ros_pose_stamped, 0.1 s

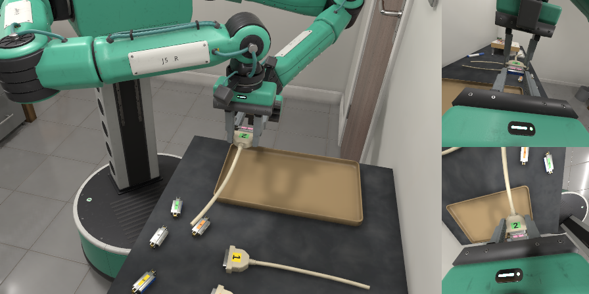R 624 29 142, 2 1 -100, -72 -69 -3, 41. L 587 66 132, 71 -71 0, -71 -71 0, 37. Camera 1162 -344 609, -69 41 -60, 50 86 2
right_pose: {position: {x: 0.6239, y: 0.0290, z: 0.1417}, orientation: {x: -0.919, y: 0.393, z: -0.007, w: 0.011}}
right_gripper: {position: 0.0411}
left_pose: {position: {x: 0.5874, y: 0.0664, z: 0.1316}, orientation: {x: 0.652, y: -0.271, z: 0.655, w: 0.271}}
left_gripper: {position: 0.0372}

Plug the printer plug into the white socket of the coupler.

right_pose: {position: {x: 0.6150, y: 0.0380, z: 0.1417}, orientation: {x: -0.921, y: 0.390, z: 0.006, w: 0.016}}
right_gripper: {position: 0.0312}
left_pose: {position: {x: 0.5900, y: 0.0638, z: 0.1319}, orientation: {x: 0.652, y: -0.271, z: 0.654, w: 0.270}}
left_gripper: {position: 0.0000}
